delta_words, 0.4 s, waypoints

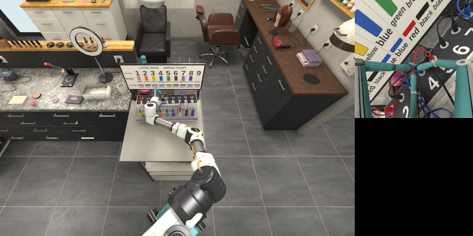R -147 1004 874, 15 45 88, 16 86 -47, 20, tips 0 -17 168, 14 8 167, -14 8 167. Base. Head -42 57. Camera 2043, 0 85 53, 100 0 0

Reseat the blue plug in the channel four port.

R down 14 away 16 tipaway 0i500500500m500500500 B500500500 E500500
